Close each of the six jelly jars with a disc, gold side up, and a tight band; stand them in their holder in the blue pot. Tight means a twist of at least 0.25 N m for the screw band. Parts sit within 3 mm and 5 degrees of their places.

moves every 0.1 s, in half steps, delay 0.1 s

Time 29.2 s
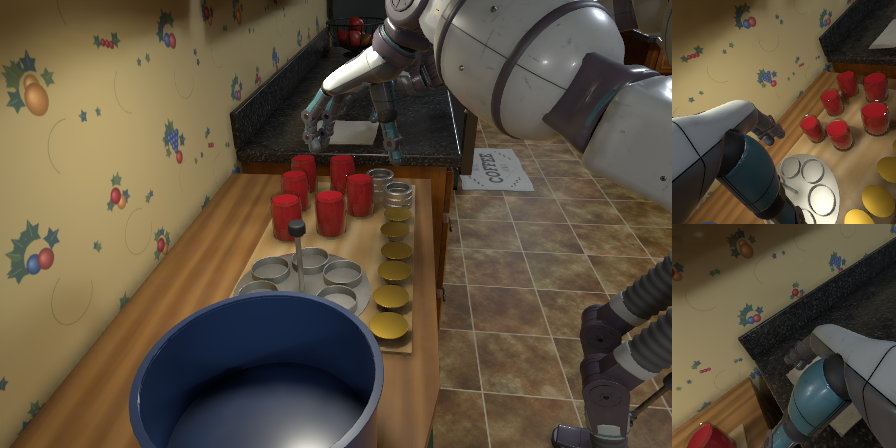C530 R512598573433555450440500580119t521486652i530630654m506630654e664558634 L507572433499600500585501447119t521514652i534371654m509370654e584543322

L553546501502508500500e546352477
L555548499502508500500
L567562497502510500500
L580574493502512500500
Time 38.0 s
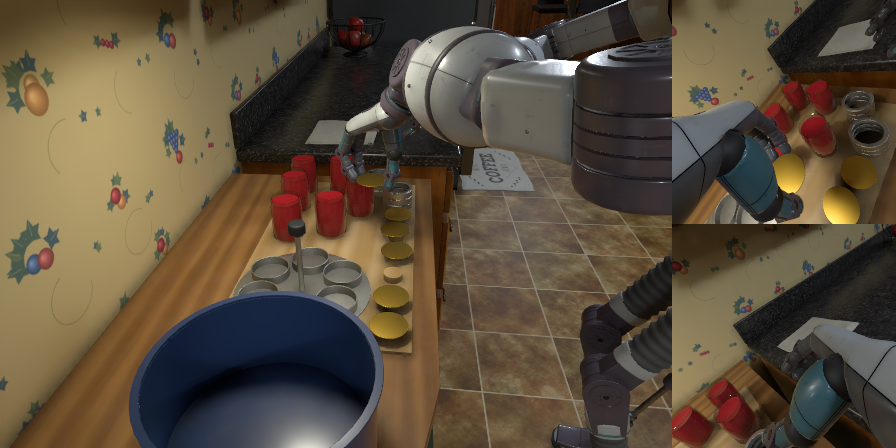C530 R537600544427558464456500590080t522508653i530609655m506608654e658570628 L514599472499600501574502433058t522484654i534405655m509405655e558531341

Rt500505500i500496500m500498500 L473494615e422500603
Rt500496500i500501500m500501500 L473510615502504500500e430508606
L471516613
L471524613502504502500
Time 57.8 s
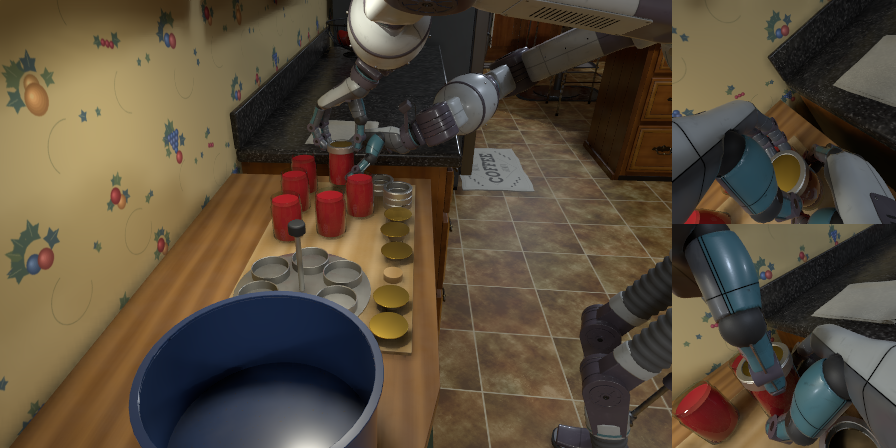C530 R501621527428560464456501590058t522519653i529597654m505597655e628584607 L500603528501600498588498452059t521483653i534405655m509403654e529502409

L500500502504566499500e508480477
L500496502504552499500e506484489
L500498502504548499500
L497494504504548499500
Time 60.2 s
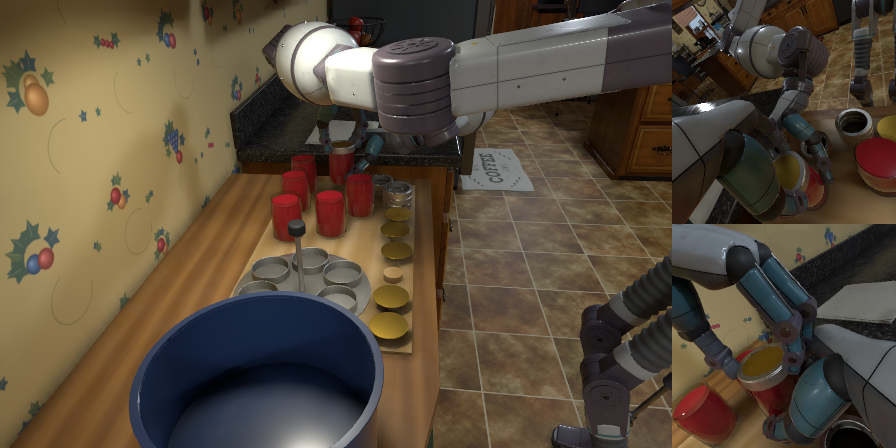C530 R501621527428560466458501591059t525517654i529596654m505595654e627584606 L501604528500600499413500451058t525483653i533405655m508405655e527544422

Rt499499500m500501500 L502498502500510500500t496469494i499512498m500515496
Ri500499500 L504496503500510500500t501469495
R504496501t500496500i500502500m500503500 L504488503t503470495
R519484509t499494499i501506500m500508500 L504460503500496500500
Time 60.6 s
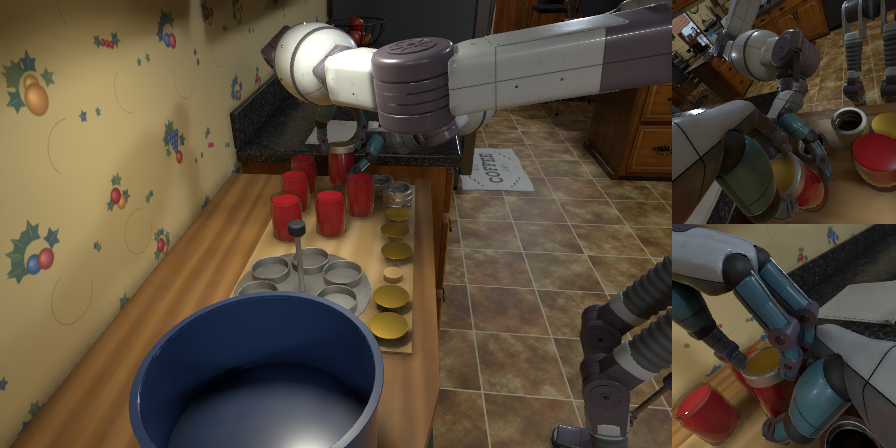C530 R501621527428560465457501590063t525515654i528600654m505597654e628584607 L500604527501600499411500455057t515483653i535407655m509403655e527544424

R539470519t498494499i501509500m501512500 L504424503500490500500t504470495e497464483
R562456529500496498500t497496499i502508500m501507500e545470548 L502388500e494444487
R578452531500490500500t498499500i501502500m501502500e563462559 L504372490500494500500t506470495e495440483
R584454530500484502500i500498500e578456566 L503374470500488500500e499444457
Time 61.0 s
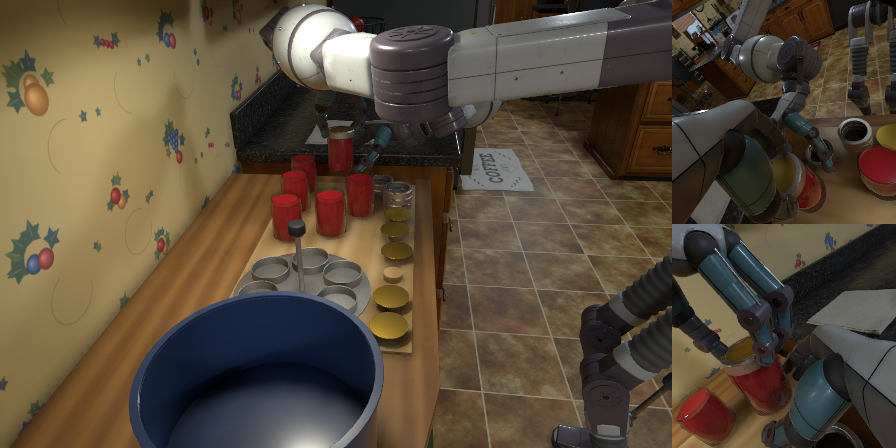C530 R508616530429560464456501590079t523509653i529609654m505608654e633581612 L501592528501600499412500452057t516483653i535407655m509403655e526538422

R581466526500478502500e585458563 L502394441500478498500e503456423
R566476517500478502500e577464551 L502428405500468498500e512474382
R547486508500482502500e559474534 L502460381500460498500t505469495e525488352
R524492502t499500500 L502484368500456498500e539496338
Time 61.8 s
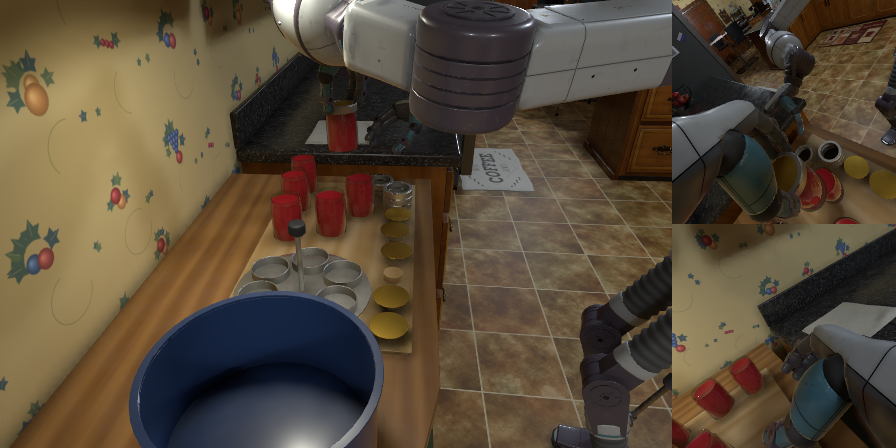C530 R527607535434558452441500581078t521509653i529607654m506607654e653571626 L501569491501600499443500418058t519483653i535406655m509403655e536528376

L505496371500454500500t504469494i497513497e582496372
L505498371500454498500e592496375
L503496371502454498500e594494388
L501498370500454498500e599496395
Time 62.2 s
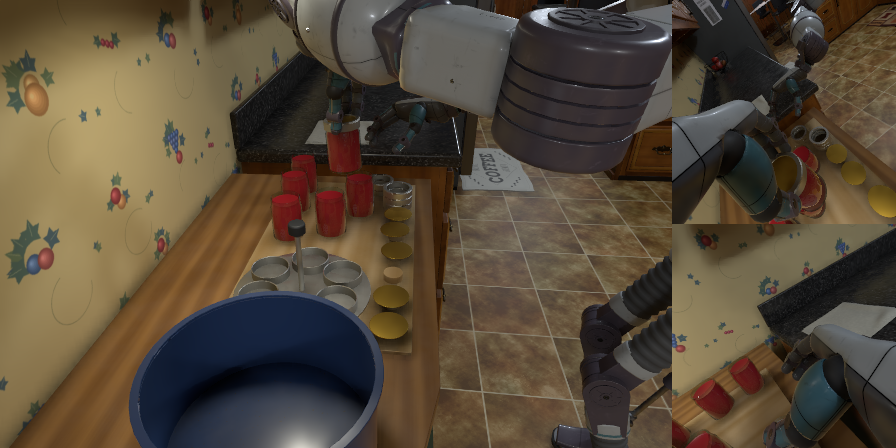C530 R528607535434558452441500581078t521509653i529607654m506607654e653571626 L502569465501600500473500404058t520483653i534406654m509403655e552527349

L497498372500454500500e601496405
L484496376500454500500e594496420
L467494379500454502500e581494439
L448498386500456502500
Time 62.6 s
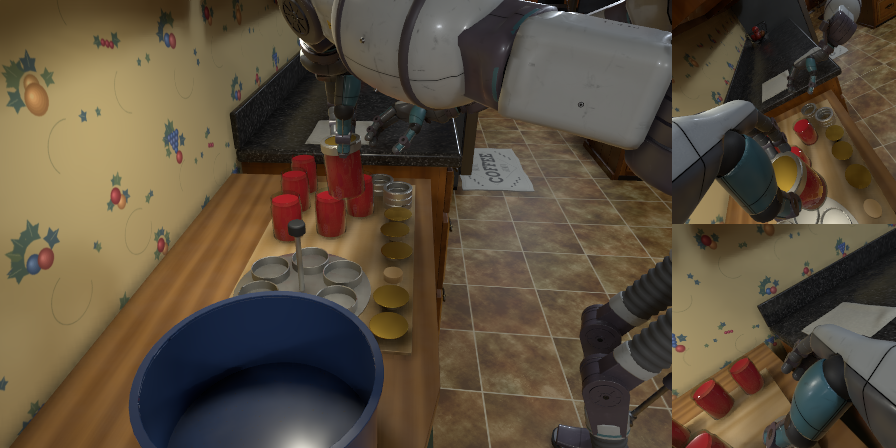C530 R527607535434558452441500581078t521509653i529607654m506607654e653571626 L500569438501600501506501400058t521482653i534406654m509403655e572527329

L433502393500458502500
L421510402500460502500
L421528414499464504500
L432558432499470504500
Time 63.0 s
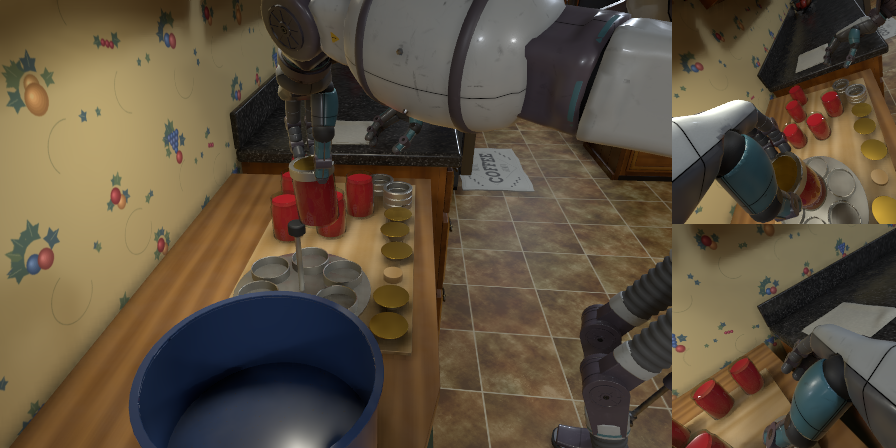C530 R528607535434558452441500581078t521509653i529607654m506607654e653571626 L487570416501600502535501406058t521482653i534406654m509403655e582527322

L453590452497478504500
L476612476
L491614492t504469494
L500598502500500502500
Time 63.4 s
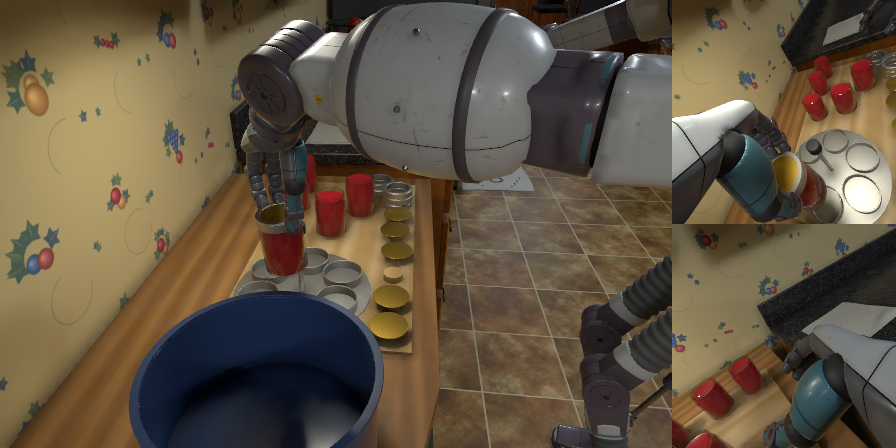C530 R527607535434558452441500581078t521509653i529607654m506607654e653571626 L477586405499600501550501413058t521483653i534406654m509403655e583528321

L502568502
L502532502
hold
hold
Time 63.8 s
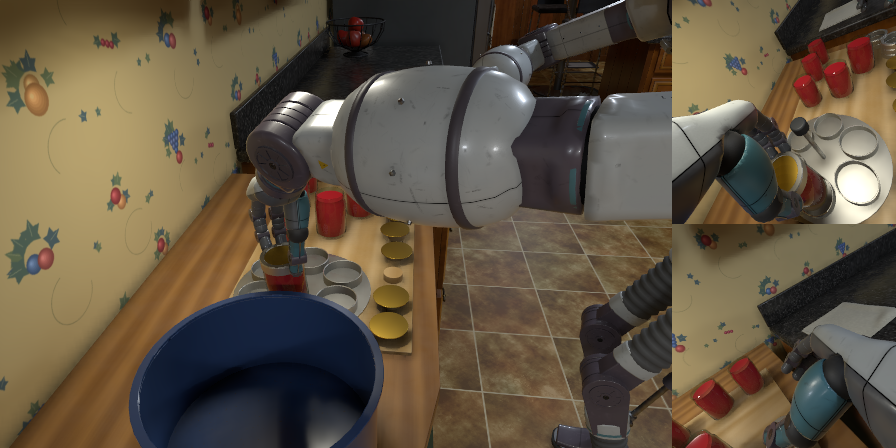C530 R527607535434558452441500581078t521509653i529607654m506607654e653571626 L476602405499600501550501414058t522482653i534406654m509403655e582531322

hold
hold
L506512499499500506500
L512526500499500508500
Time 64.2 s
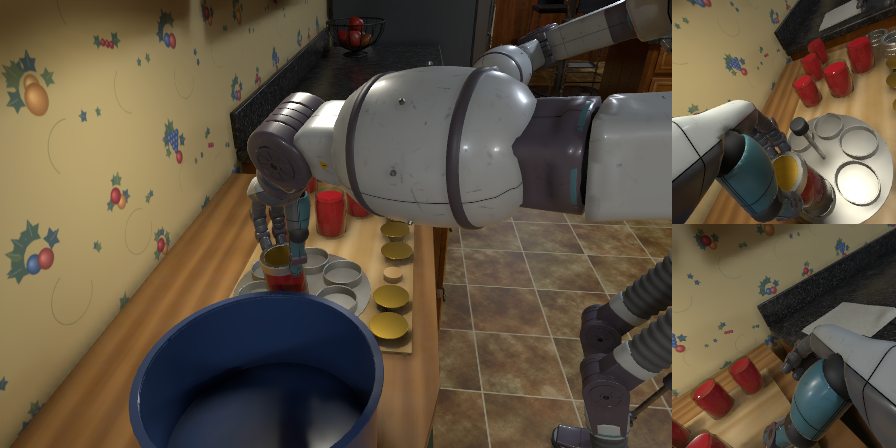C530 R527607535434558452441500581078t521509653i529607654m506607654e653571626 L476602405498600501550502413058t522482653i534406654m509403655e582531322

L514536498499500508500
L508530501
L504520501
hold
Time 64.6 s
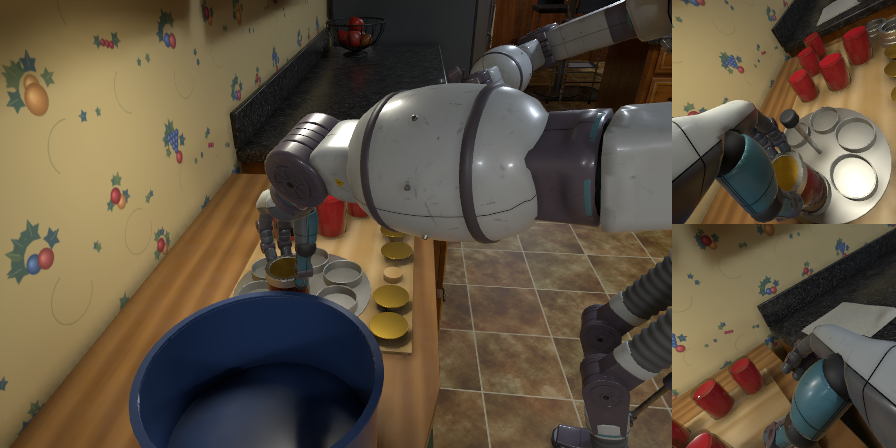C530 R528607535434558452441500581078t521509653i529607654m506607654e653571626 L478608405493600500550503413058t522482653i534406654m509403655e584531320

L500498500
Lt501470494
L500502500t501477497i499510499m500512497
L500502500500502500500t500492499i500503499m500504499
L500500500500504500500t500501500i500499500m500499500
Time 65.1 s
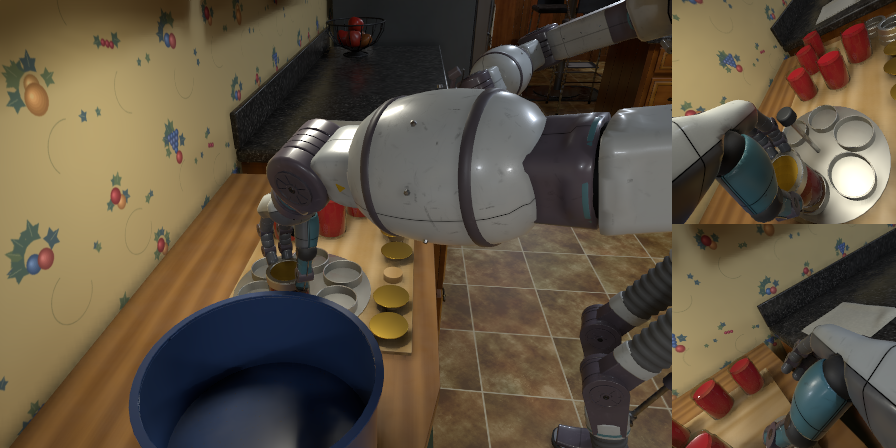C530 R528607535434558452441500581078t521509653i529607654m506607654e653571626 L478609405493600500550503413058t522483653i534405654m509403655e584531321

L500500500500506500500
L500498500500506500500t500501500
L500490500i500499500m500499500
L500478500t500502500i500497500m500497500
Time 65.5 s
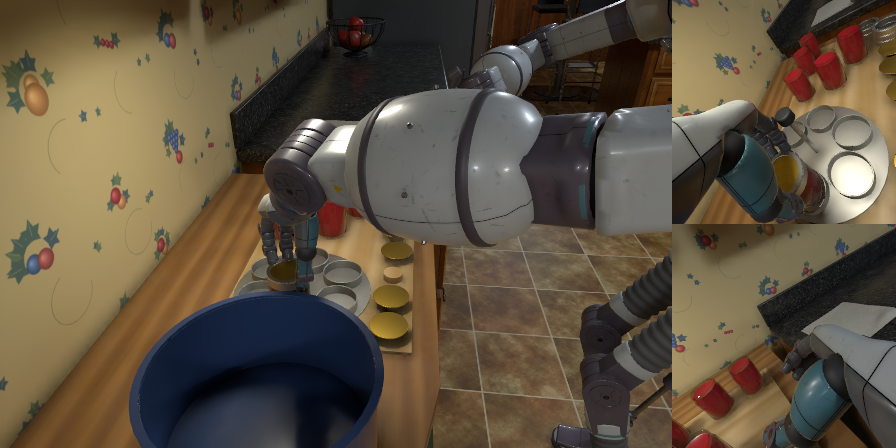C530 R528607535434558452441500581078t521509653i529607654m506607654e653571626 L478609405494600500547503412062t522485653i534404655m509401655e583531321

L500466500t500505500i500492500m500493500
L500458500t499508500i500490500m500491500
L500446500t499505500m500494500
L508436501500508500500m500498500
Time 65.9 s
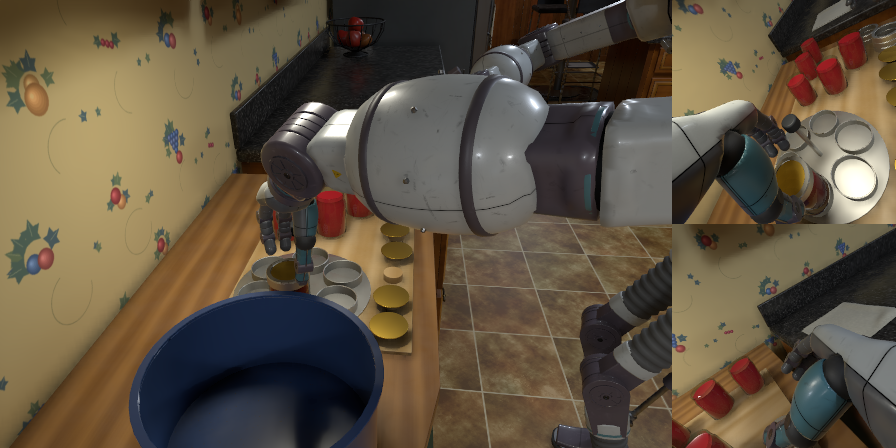C530 R528607535434558452441500581078t521509653i529607654m506607654e653571626 L478603405493600500547503412074t522490653i534396655m509395655e584530320

L539444509500536500500
L575470514500568500500
L592516517500586498500t500499500
L592556519499588496500e478506511
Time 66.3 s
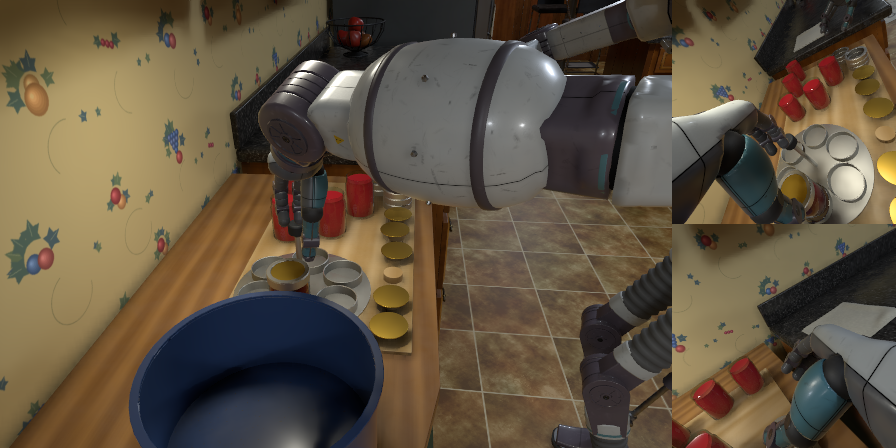C530 R528607535434558452441500581078t521509653i529607654m506607654e653571626 L486593407493600501525503403079t521492653i534393655m509392655e586529319

L588582521497586493500e464510520
L584586520497584493500
L586590520495584491500
L584584518495580493500
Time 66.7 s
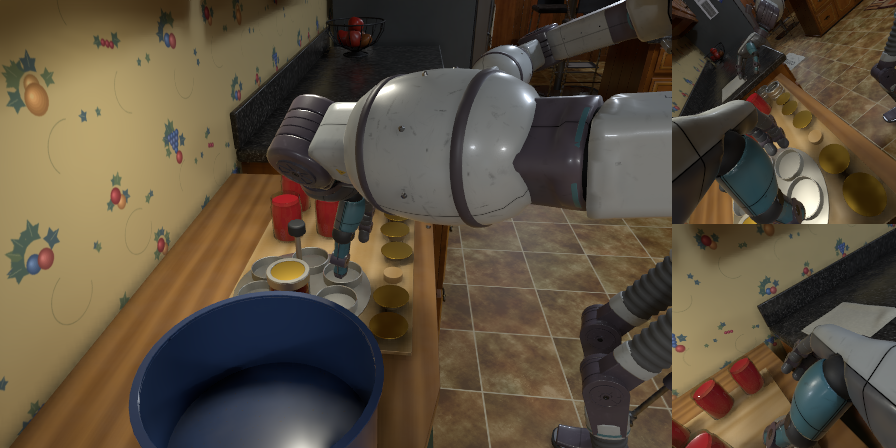C530 R528607535434558452441500581078t521509653i529607654m506607654e653571626 L504606410496600504465502406078t521491653i534393655m509392655e581531322

L570570516495566493500
L553554511497548493500
L529530507499528496500
hold
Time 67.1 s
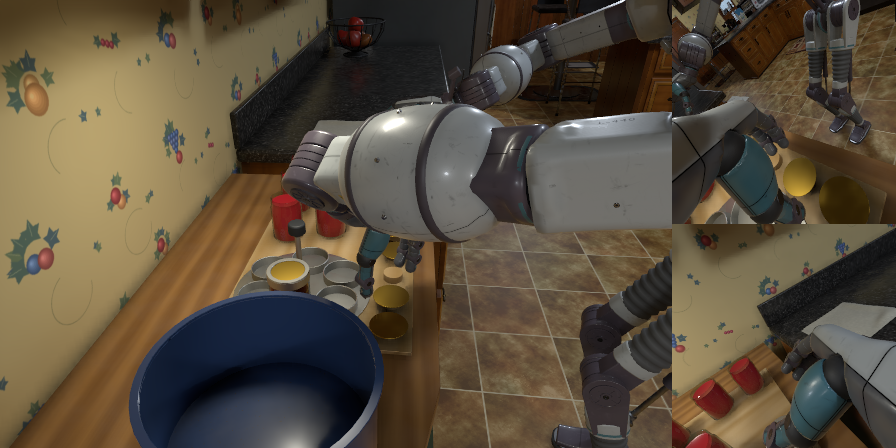C530 R528607535434558452441500581078t521509653i529607654m506607654e653571626 L518620413501600502427502432078t521491653i534393655m509392655e574535327

hold
hold
L498532502t500499500i500502500m500502500
L495556503t500495500i500506500m500505500
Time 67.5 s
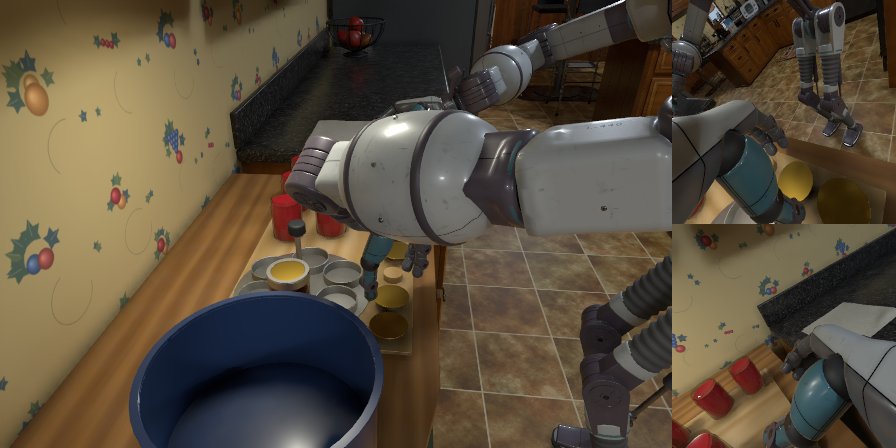C530 R528607535434558452441500581078t521509653i529607654m506607654e653571626 L520622413502600502424502436078t521491653i534393655m509392655e573535328

L497550504500502500500t500492500i500509500m500508500
L498518502500504500500t500489500i500510500m500510500
L500500500500502500500t500491500i500505500m500505500
L502498498500498500500t500497500i500504500m500505500
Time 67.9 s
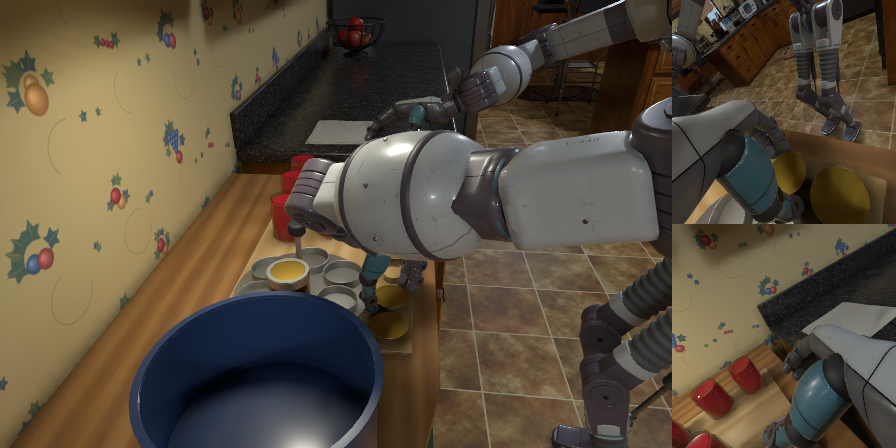C530 R527607535434558452441500581078t521509653i529607654m506607654e653571626 L519630414502600502423503437062t522484653i534402655m509401655e571538330

L502498498500496502500t500502500i500501500m500500499
L500500500
hold
Lt500499500i499502500m500501500
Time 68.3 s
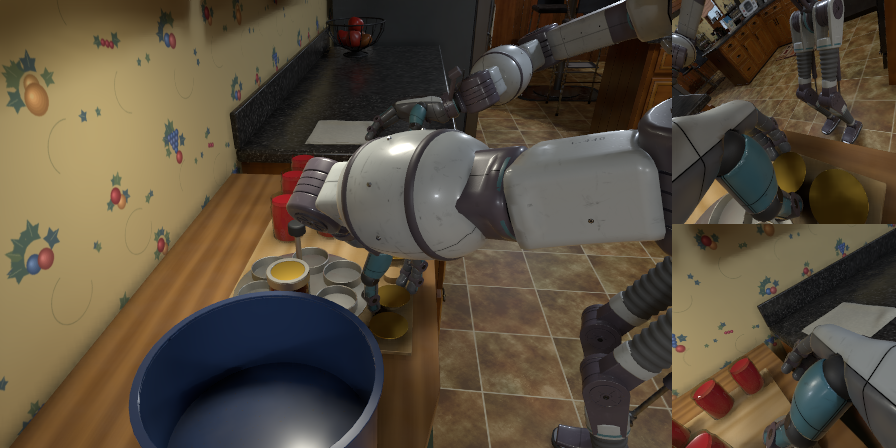C530 R528607535434558452441500581078t521509653i529607654m506607654e653571626 L520630414501600502424502435059t521483653i534403655m509403654e572538329

L500496500
L499472506500496500500
L499446516500490500500
L495430544500470500500
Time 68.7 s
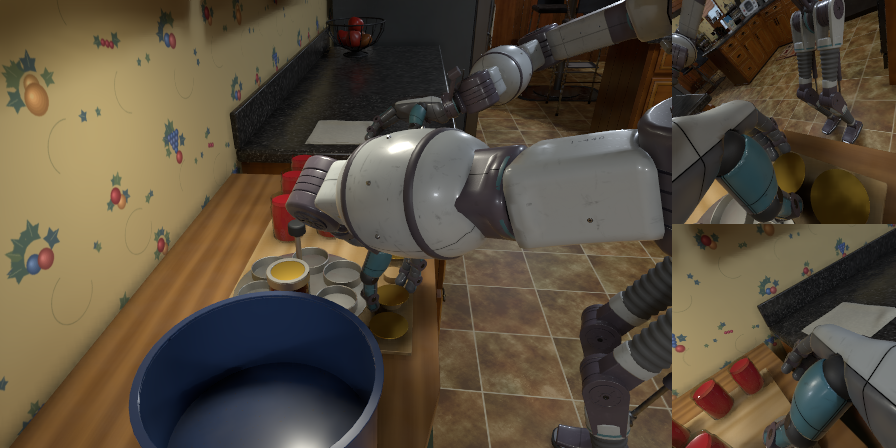C530 R527607535434558452441500581078t521509653i529607654m506607654e653571626 L519628414501600502424502435059t521483653i533404655m509404654e572537329

L492432574500452498500e505480495
L486434593500440498500
L485436599500436500500
L487440599502432500500
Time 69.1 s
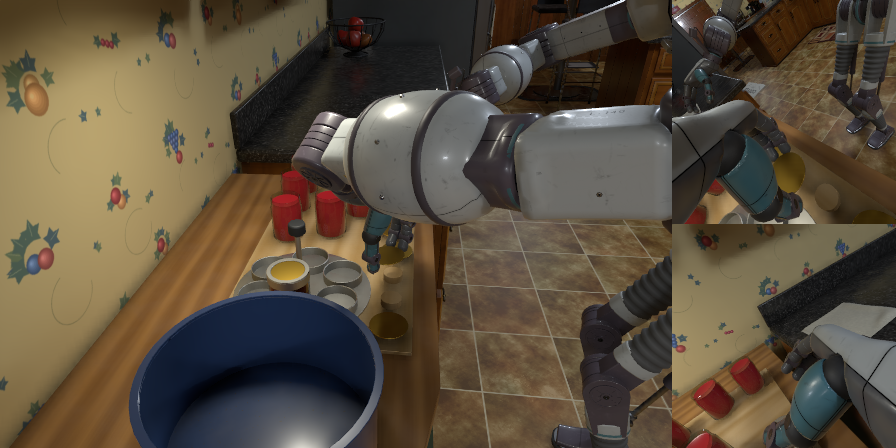C530 R528607535434558452441500581078t521509653i529607654m506607654e653571626 L518614427501600501446502416059t521483653i533404655m509404654e573534328

L487442599504432501500
L487452599504434501500
L488462597502436502500
L488476593502438502500e472492522
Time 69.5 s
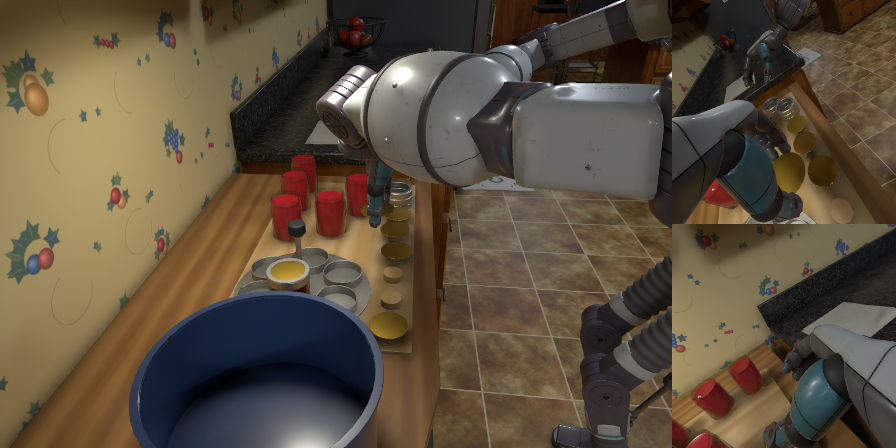C530 R528607535434558452441500581078t521509653i529607654m506607654e653571626 L515603447501600501490501400059t521483653i533404655m509404654e571533329

L489486589502442502500
L490496585502444502500
L490504584502446502500
L490508584502446502500e449526552
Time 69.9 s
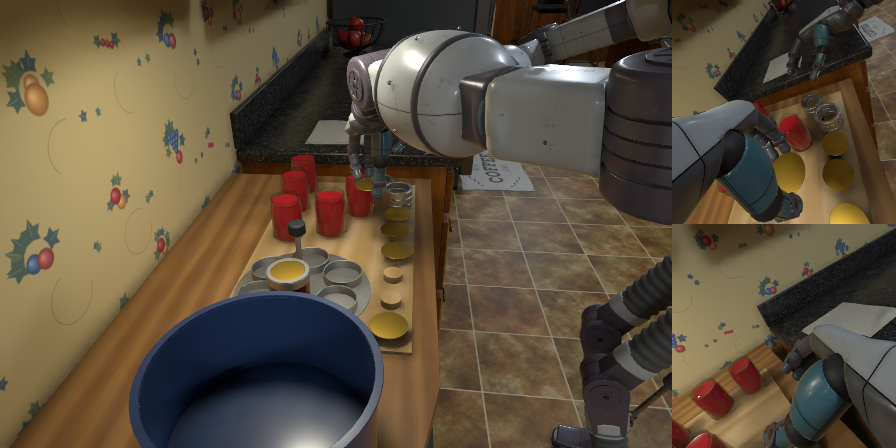C530 R528607535434558452441500581078t521509653i529607654m506607654e653571626 L513599465501600501532500405059t521483653i533404655m509404654e564532336

L489512587502444502500e442548565
L488520597502436502500e433562588
L485520603499432504500
L487516591499442504500
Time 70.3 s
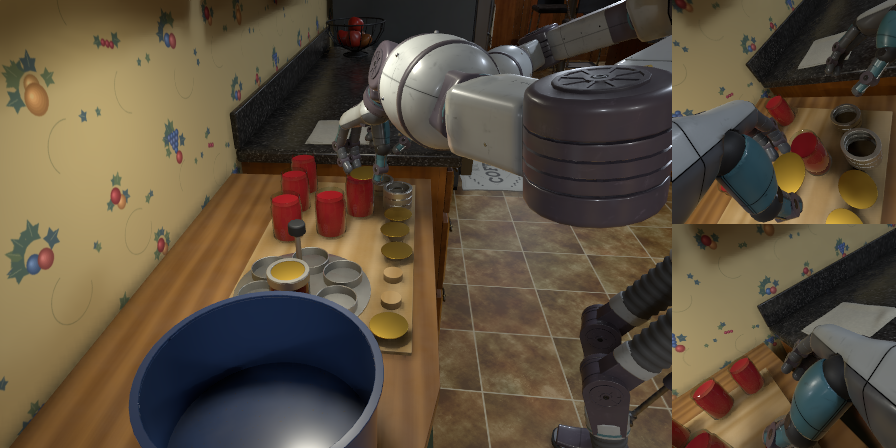C530 R528607535434558452441500581078t521509653i529607654m506607654e653571626 L511602483501600501566501425059t521483653i533404655m509404654e552540349

L490512569499456504500
L496508536499476504500
hold
hold
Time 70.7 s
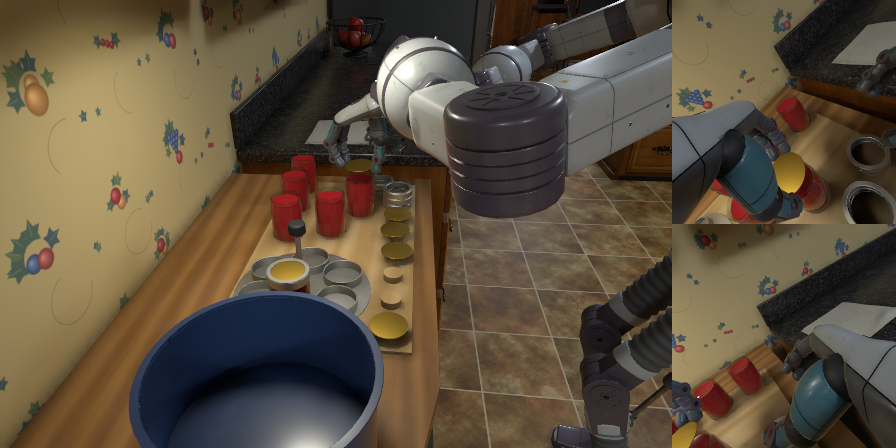C530 R527607535434558452441500581078t521509653i529607654m506607654e653571626 L509604498499600501587501450059t521483653i533404655m509404654e542547367

L500500498
hold
hold
hold
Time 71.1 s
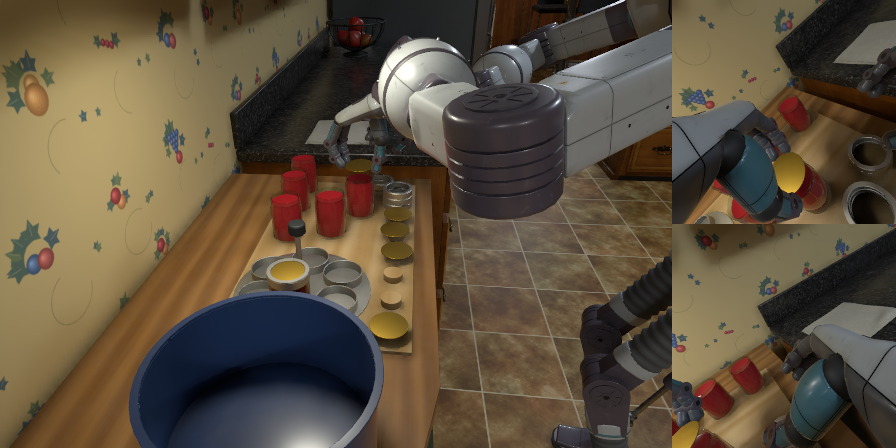C530 R528607535434558452441500581078t521509653i529607654m506607654e653571626 L509604497498600501587502450059t521483653i533404655m509404654e542547367

L500500502
hold
hold
L500502500
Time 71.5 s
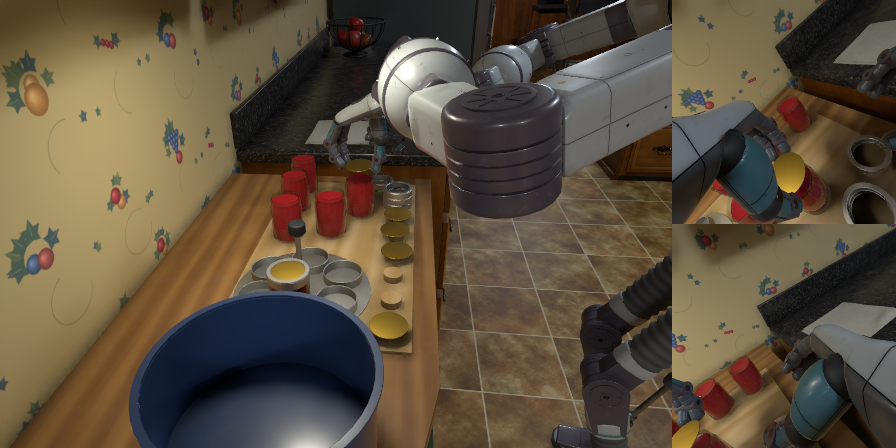C530 R528607535434558452441500581078t521509653i529607654m506607654e653571626 L509604497498600501587502450059t521483653i533404655m509404654e542547367

L500512500495500503500
L502522500493500507500
L502528500493500507500
L502526500495500505500
